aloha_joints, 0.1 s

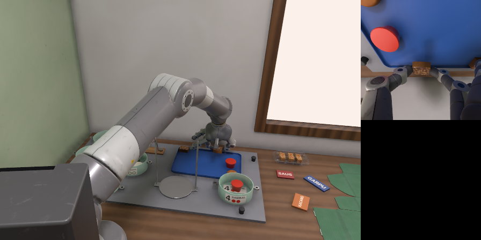R joints 38 65 4 56 -5 41 -122, 760 -467 65, 38 -14 -91, 34 94 0, 38, tips 0 -31 176, 30 120 161, 0 29 178, -30 121 160. Torso joints 737. Base. Camera -344 -183 777, 89 -9 -45, -9 -100 1
[0.668, 1.133, 0.075, 0.983, -0.087, 0.719, -2.124, 0.25, 0.000, -0.031, 0.176, 0.030, 0.120, 0.161, 0.000, 0.029, 0.178, -0.030, 0.121, 0.160, 0.737, 0.000, 0.000, 0.000]

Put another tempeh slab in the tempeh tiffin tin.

[0.574, 1.039, 0.012, 1.101, -0.088, 0.717, -1.966, 0.23, 0.000, -0.031, 0.176, 0.030, 0.120, 0.161, 0.000, 0.029, 0.178, -0.030, 0.120, 0.160, 0.737, 0.000, 0.000, 0.000]
